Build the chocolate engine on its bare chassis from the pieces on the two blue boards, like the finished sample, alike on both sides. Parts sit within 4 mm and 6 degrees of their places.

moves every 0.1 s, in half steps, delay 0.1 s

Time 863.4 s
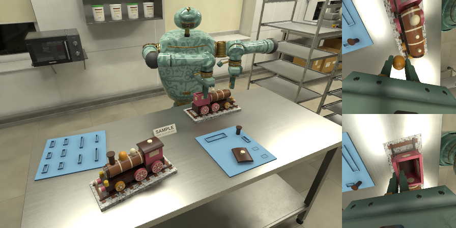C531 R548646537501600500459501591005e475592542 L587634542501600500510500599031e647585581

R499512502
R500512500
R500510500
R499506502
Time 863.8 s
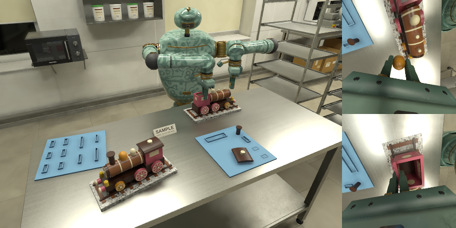C531 R548649537501600500459500591005e475593542 L587634542501600500510500599031e647585581

R499504502
hold
hold
hold
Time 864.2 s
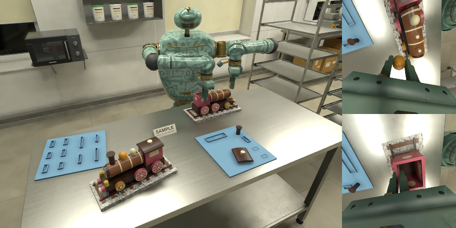C531 R548650537501600500459500591005e475594542 L587634542501600500510500599031e647585581

hold
hold
hold
R500498500499500502511
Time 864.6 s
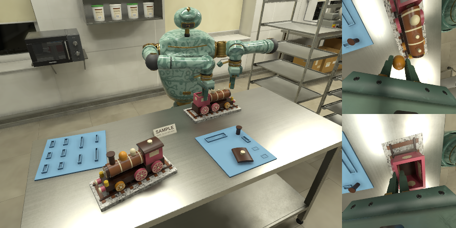C531 R548650537501600500459500591005e475594542 L587634542501600500510500599031e647585581

hold
R499498502500500500500
hold
hold
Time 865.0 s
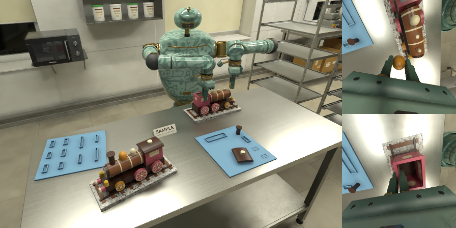C531 R548650537500600500459500591005e476593542 L587634542501600500510500599031e647585581

hold
hold
hold
R500498500
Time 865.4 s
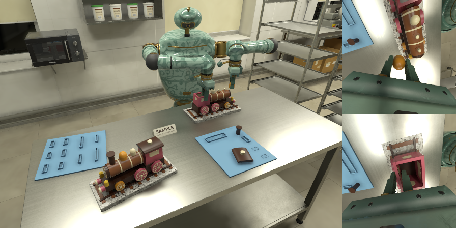C531 R548650537500600500459500591016e476593542 L587634542501600500510500599031e647585581

R502488501
R499476502 L497500503
R495460502 L490502509
R486454503 L479504519
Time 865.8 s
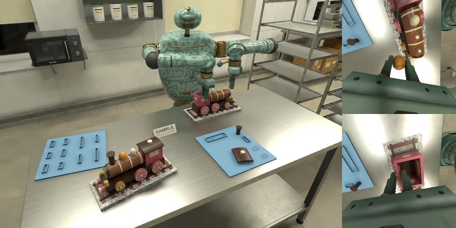C531 R548645537500600500459500591016e475590542 L586635543501600500510500599031e647585581

R465464500 L460506531
R440480498 L447512542
R414494497 L441518544
R399502497 L447522540501498503500
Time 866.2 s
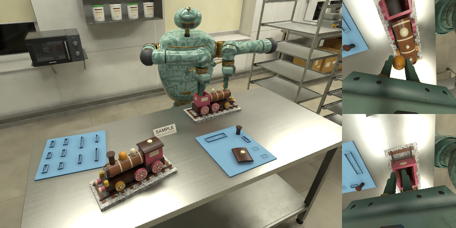C531 R536640536500600499459501591016e463587542 L576637550501600500510500599031e643584577

R394506497 L466522527
R393510499 L484520512
R393510499 L496512505
R392510497
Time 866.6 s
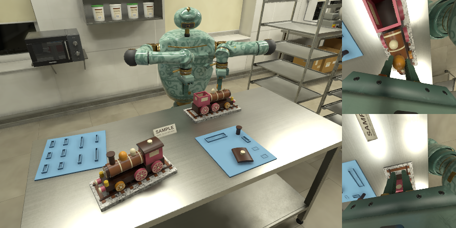C531 R514642536501600499459501591016e441588546 L571642554500600500509500600031e641585574

R392510497
R397510496
R409508497
R425508498
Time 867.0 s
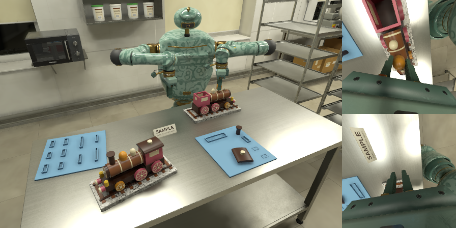C531 R492644535501600499459501591016e422590555 L571642554500600500509500600031e641585574

R448506499
R470502500
R487500501
hold
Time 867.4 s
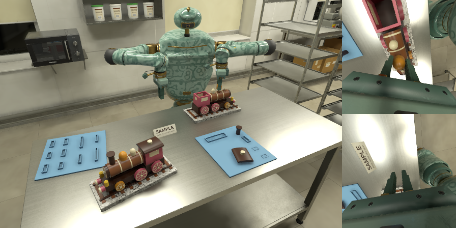C531 R484645534500600499459501591016e416591559 L572642554500600500509500600031e641585574

hold
R500498500
hold
L499500502
L500502500
L500506500
L500510500
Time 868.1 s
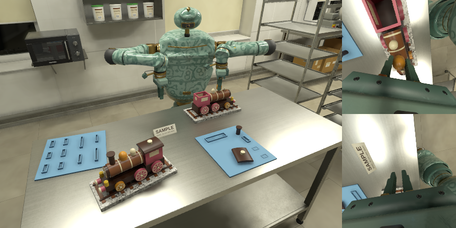C531 R484645534500600499459501591016e416591559 L572642553500600500510500600031e641586574

L500514500
L500514500498502499500
L499514502
L499510502
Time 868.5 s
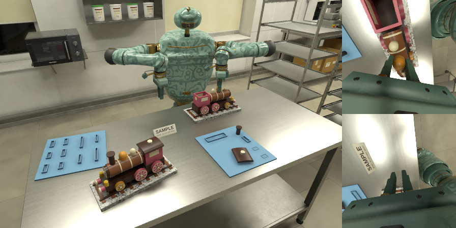C531 R484645534500600499459501591016e416591559 L571645553500600500510500599031e641588573

L500506500
hold
hold
hold
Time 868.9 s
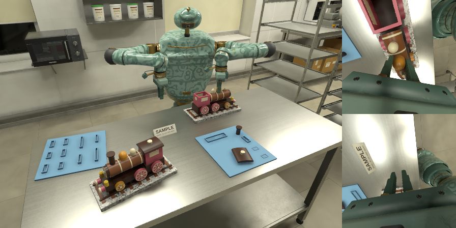C531 R484645534500600499459501591016e416591559 L571646553500600500510500599031e641588573

hold
L502500501
hold
hold
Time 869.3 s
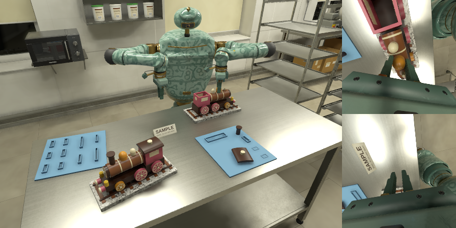C531 R484645534500600499459501591016e416591559 L572646553500600500510500599031e641588573

hold
hold
hold
hold
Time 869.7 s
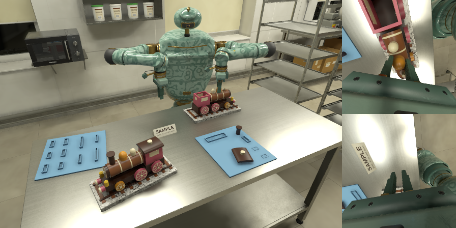C531 R484645534500600499459501591016e416591559 L572646553500600500510500599031e641588573

L499500502500500500510
hold
hold
hold
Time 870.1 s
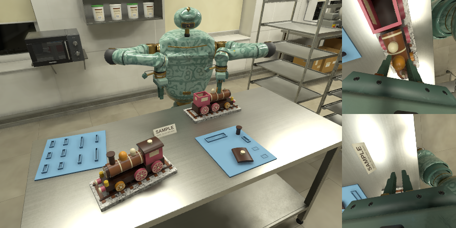C531 R484645534500600499459501591016e416591559 L572646553500600500510500599041e641588573

L502498501
L502488501
L502476501
L501458498
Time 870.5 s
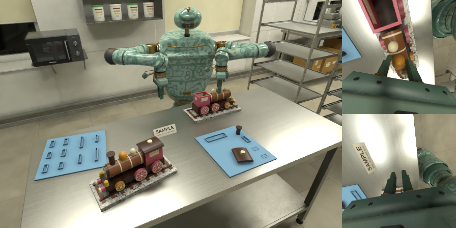C531 R484645534500600499459501591016e416591559 L572645553500600500510500599041e641587574

L501448492
L506458472
L514478449500500500505
L520498424
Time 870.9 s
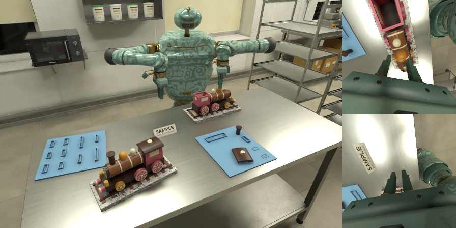C531 R484645534500600499459501591016e416591559 L573636549500600500510500599041e640583574

L523512407
L524528401
L525542404
L524552406
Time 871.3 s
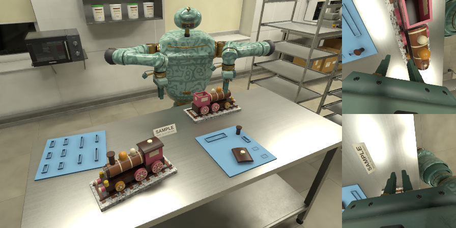C531 R484645534500600499459501591016e416591559 L578640530500600501510499599046e637589569

L525554404
L525552404
L524550406
L522552405
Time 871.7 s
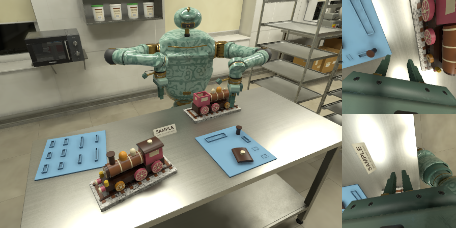C531 R484645534500600499459501591016e416591559 L583651510500600501510499599046e630598563

L521552407
L520550419
L515546435
L509536460
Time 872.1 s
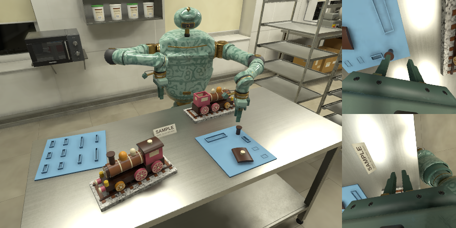C531 R484645534500600499459501591016e416591559 L588662492500600501510498599046e618605556

L504528482
L502516496
L500504500
hold
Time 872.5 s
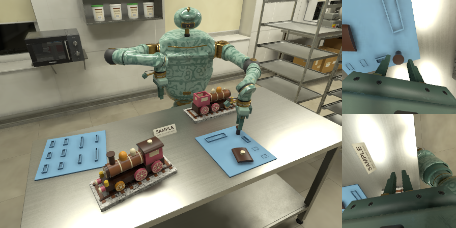C531 R484645534500600499459501591016e416591559 L589667488501600501510499599046e615608555

hold
hold
L500506500498498499500
L498514499
L498520499
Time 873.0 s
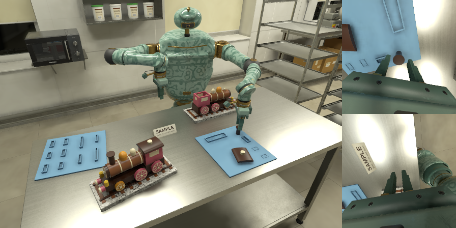C531 R484645534500600499459501591016e416591559 L589669488501600500509500600046e615609555

L500520500
L500514500
L500508500
hold
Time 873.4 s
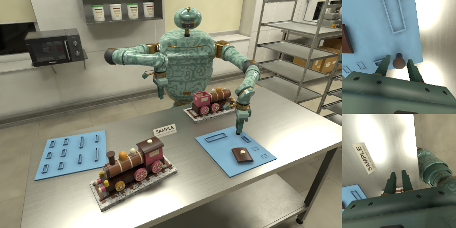C531 R484645534500600499459501591016e416591559 L589672488501600500509500600046e615610555

hold
L499498502500500500481
hold
hold
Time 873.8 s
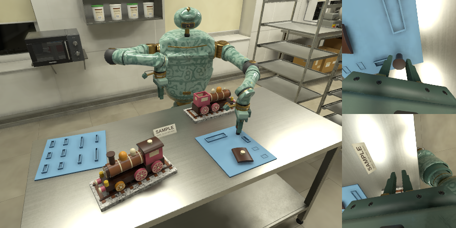C531 R484645534500600499459501591016e416591559 L589672488501600500509500600031e615611555

hold
hold
L501488503
L501474503
L499450502
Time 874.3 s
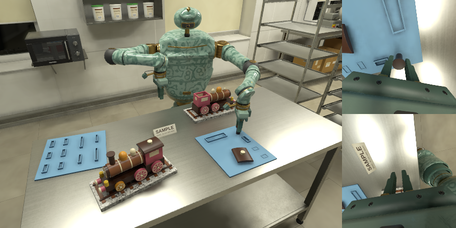C531 R484645534500600499459501591016e416591559 L589670488501600500509500600031e615609555

L499434508
L495438531
L495448557
L493456582
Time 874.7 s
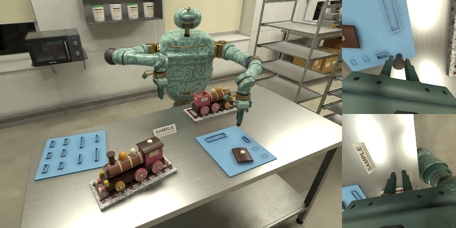C531 R484645534500600499459501591016e416591559 L588657494501600499509501600031e622603558

L492458599e568462543
L491458605
L490456607
L490458607
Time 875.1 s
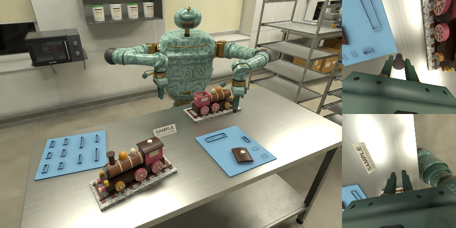C531 R484645534500600499459501591016e416590559 L586648514501600498509502600031e636595567

L490456607504500500500
L489456609
L488458606
L489458604
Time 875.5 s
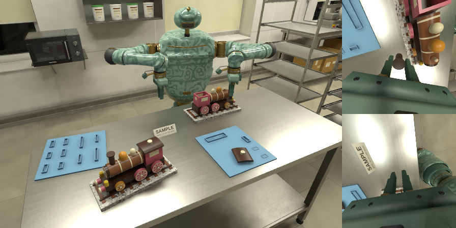C531 R484645534500600499459501591016e416590559 L584639536501600499509501600031e644588576

L490460603
L492474588
L493488571
L495504546
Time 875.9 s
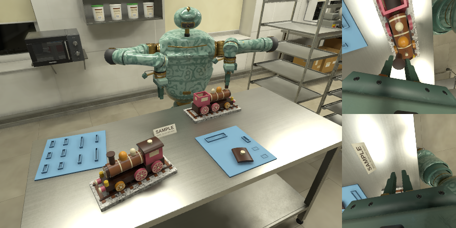C531 R484645534500600499459501591016e416590559 L582633555501600499509501600031e648583583

L497514523
L499512508
hold
L499500502
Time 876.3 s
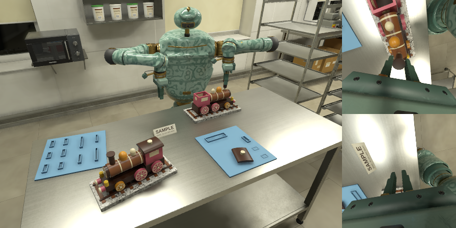C531 R484645534500600499459501591016e416590559 L581635558501600500509500600031e648583584

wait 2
L500502500
L500506500
L500510500
L499514502
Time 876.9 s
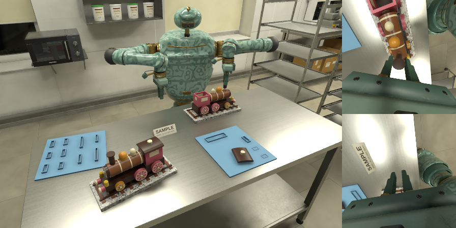C531 R484645534500600499459501591016e416590559 L581636558501600500509500600031e649584584

L499514502
L501514503
L502510501
L500506500
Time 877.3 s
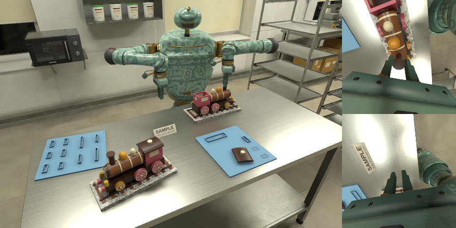C531 R484645534500600499459501591016e416590559 L581639558501600500509500600031e649586583

hold
hold
hold
hold
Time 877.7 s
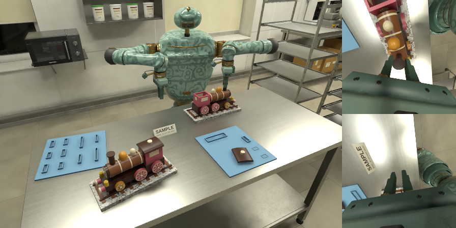C531 R484645534500600499459501591016e416590559 L581640558501600500509500600031e649586583

hold
L499500502500500500511
hold
hold
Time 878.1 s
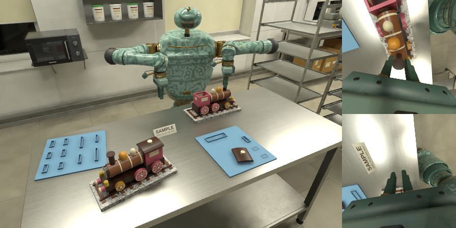C531 R484645534500600499459501591016e416590559 L581640558501600500509500600031e649586583

hold
L500500500
hold
L500496500
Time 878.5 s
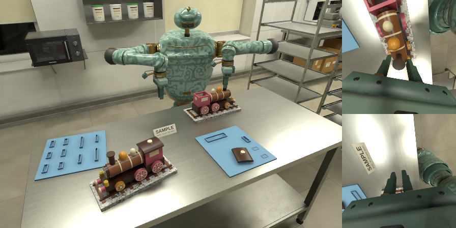C531 R484645534500600499459501591016e416590559 L581640558501600500509500600042e649586583

L499488502
L502476501
L511464496
L524462491
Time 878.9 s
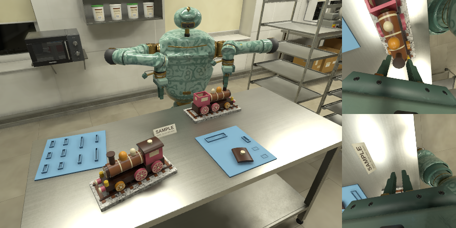C531 R484645534500600499459501591016e416590559 L582636558501600500509500600042e649584584

L548480480
L568506469
L574528467
L567536471
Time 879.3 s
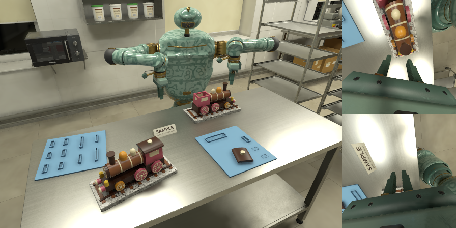C531 R484645534500600499459501591016e416590559 L593634553500600500509500600042e654588592

L547530477
L528520486
L513510495
hold
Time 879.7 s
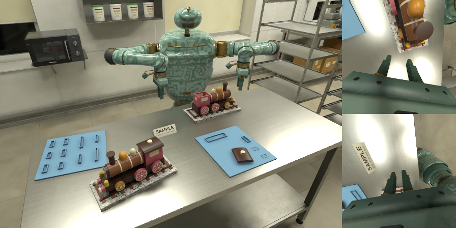C531 R484645534500600499459501591016e416590559 L602640548501600500509500600042e657592595

hold
hold
B500500497
B500500487
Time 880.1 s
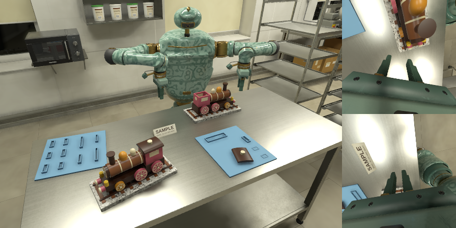C531 R484645534500600499459501591016e416590560 L602640548501600500510500600042e656592595

B500500473
B500500459
B500500447
B500500437
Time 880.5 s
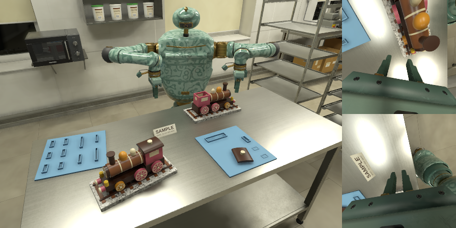C531 R472645540500600499469501595016e407590572 L591640540501600500521500598042e650592580

B500500431
B500500426
B500500425
B500500427
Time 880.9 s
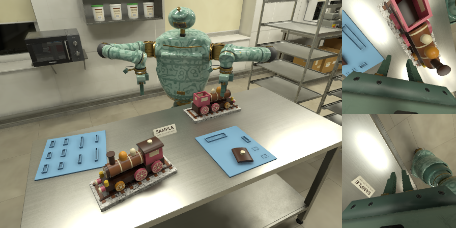C531 R450645553500600499490501600016e394590599 L567640528501600500541500591042e633592555

B500500432
B500500439
B500500450
B500500462
